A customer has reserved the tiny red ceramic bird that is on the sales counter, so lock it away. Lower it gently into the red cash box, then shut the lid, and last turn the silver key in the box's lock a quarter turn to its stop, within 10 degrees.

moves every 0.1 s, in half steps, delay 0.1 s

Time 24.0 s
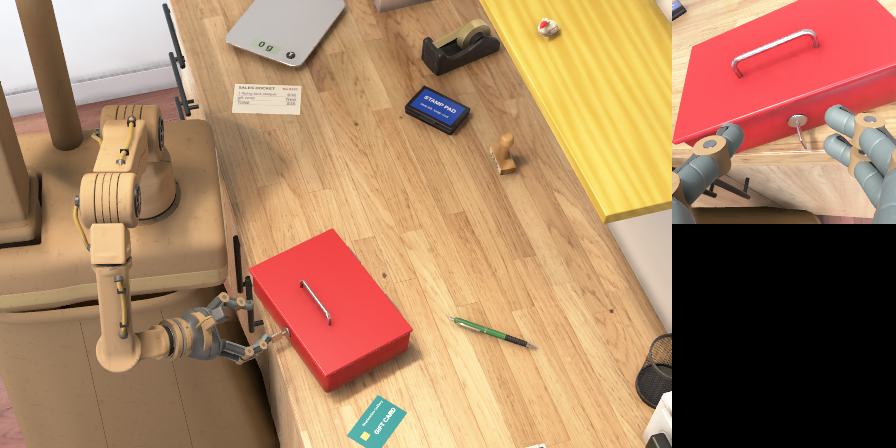C552 R476854484578542547538528412046t500469622i510530623m490530623e432787489

hold
hold
hold
hold
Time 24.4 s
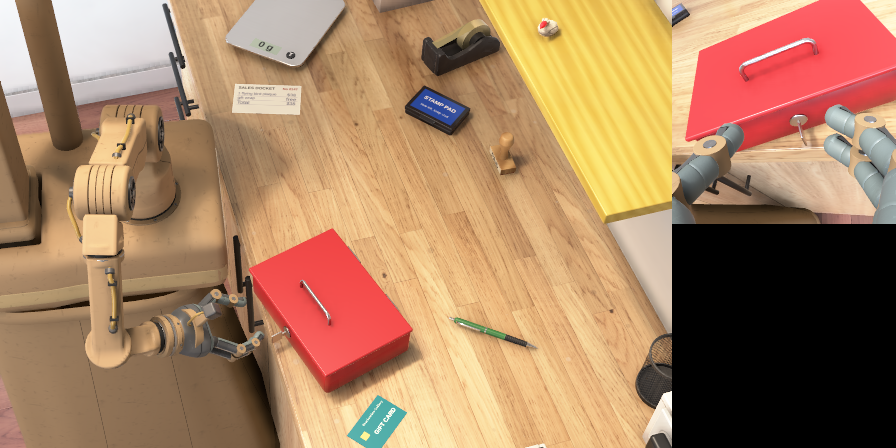C552 R475851483578542547538528412046t500469622i510530623m490530623e431785490

hold
hold
hold
hold
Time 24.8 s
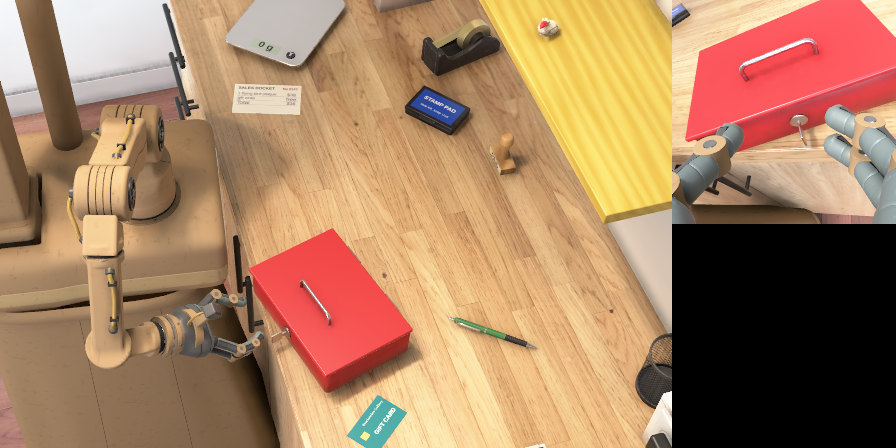C552 R475851483578541547538528412046t500469622i510530623m490530623e431785490

hold
hold
hold
hold
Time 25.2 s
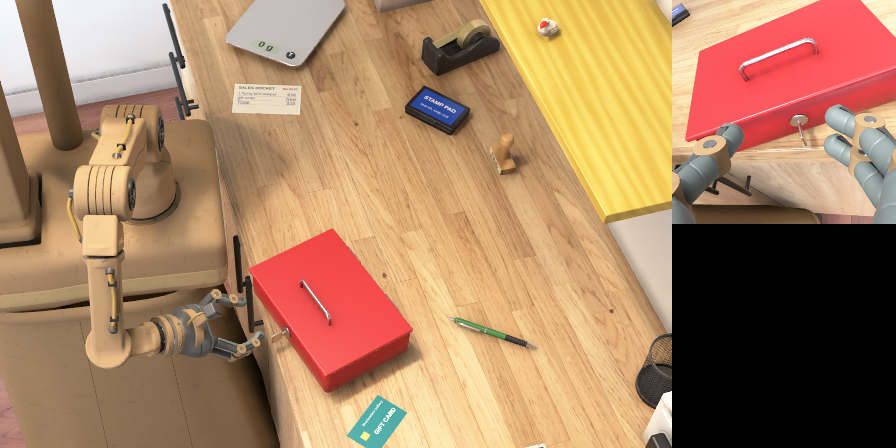C552 R475851483578541547538528412046t500469622i510530623m490530623e431785490

done
